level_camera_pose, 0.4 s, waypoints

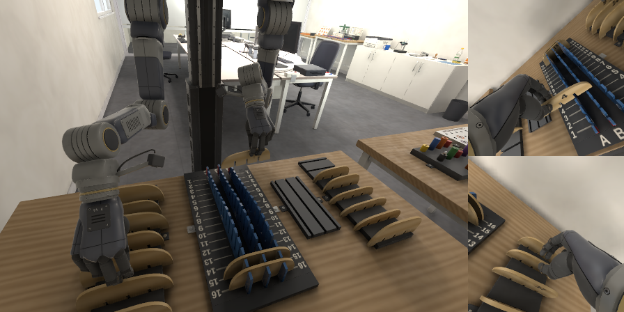R -184 415 209, 3 100 -6, 32 -6 -95, 14, tips 15 32 125, 24 62 126, 6 61 125, -10 40 66, -21 39 60. L 86 376 566, 2 100 -3, -30 4 95, 1, tips 15 -39 124, 24 -56 125, 6 -55 125, -10 -42 56, -22 -41 51. Base. Camera 517, 4 58 82, 100 -6 0
R454604302503600494532494405014t500500500i500500500m500500500r500500500l500500500 L521594392502600497470504595001t500500500i500500500m500500500r500500500l500500500 B500500500

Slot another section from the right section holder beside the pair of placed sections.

R446604301501600496532496405014t500501500m500501500l499500500 L506600383501600497470503595000t501485494i499507497m500508496r500500501l501500500
